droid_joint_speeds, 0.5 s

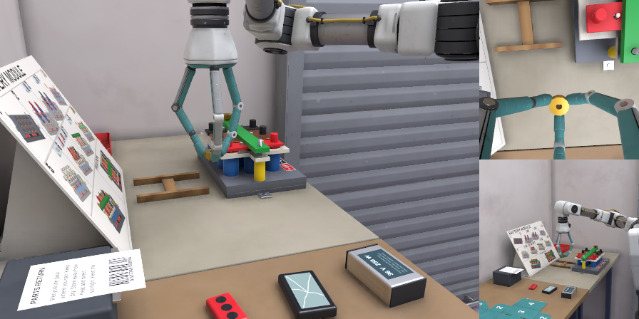R joints 94 58 -71 121 96 -105 -80, 534 -251 114, 1 0 -100, -81 59 -1, 21, tips 0 -17 198, 14 9 198, -15 9 198. Torso joints 249. Base. Camera 709 389 320, -31 -90 -31, -94 33 -1

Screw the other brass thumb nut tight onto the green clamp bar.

[0.07, 0.38, 0.20, 0.33, 0.31, -0.10, -1.86, 0.96, 0.000, 0.000, 0.000, 0.000, -0.002, -0.002, -0.001, 0.002, -0.001, 0.003, 0.000, 0.000, 0.000]
